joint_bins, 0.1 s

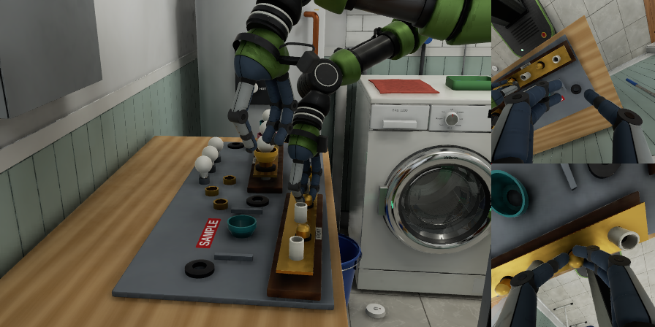R joints -36 -2 74 32 -41 127, 379 40 75, 0 0 -100, -36 -93 0, 11, tips 0 -14 143, 12 8 142, -12 20 147. L joints 1 -10 114 -32 -80 -127, 438 286 270, 0 0 -100, 57 82 0, 33, tips 0 25 145, 12 -25 147, -12 -25 147. Torso joints 840. Base. Camera 373 971 470, 12 -94 -33, -99 -13 -1

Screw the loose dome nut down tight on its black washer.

124 127 129 107 136 161 0 128 130 126 128 126 127 128 125 127 128 128 128 128 128 128 67 128 128 128 128 128 128 128 128 128 128 128 128 128
